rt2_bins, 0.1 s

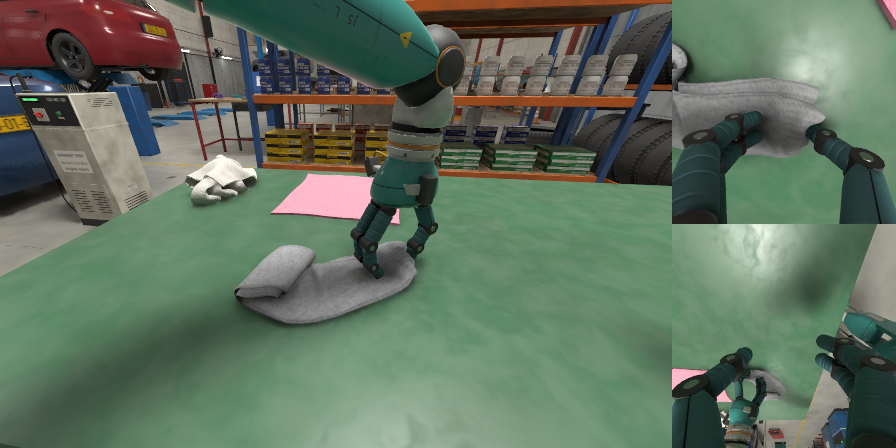R 392 -314 988, -1 30 -96, -100 -2 0, 70, tips 0 -44 145, 12 43 147, -12 43 147. L 508 -41 838, -2 4 -100, 51 -86 -5, 45, tips 0 31 145, 12 -31 146, -12 -31 146. Base. Head 6 29. Camera 198 9 1060, 87 9 -48, 10 -99 0

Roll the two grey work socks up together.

0 128 128 128 128 128 128 113 128 128 128 128 128 128 128 128 128 128 128 128 128 128 128 179 128 127 128 128 128 128 128 129 128 128 128 128 128 128
